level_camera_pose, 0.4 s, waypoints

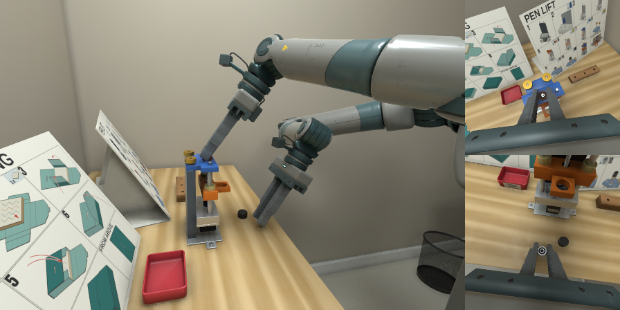R 88 330 543, -48 87 -13, -25 0 97, 22. L -55 149 525, -55 83 0, 1 0 100, 22. Base. Camera 358, 1 28 96, 100 -4 0
R522582386452587487475500597022 L486537381445583500501500600022 B500500500

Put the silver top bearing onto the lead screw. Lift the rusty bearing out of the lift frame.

R522582386452587488475500597000 L486526381445583500501500600000
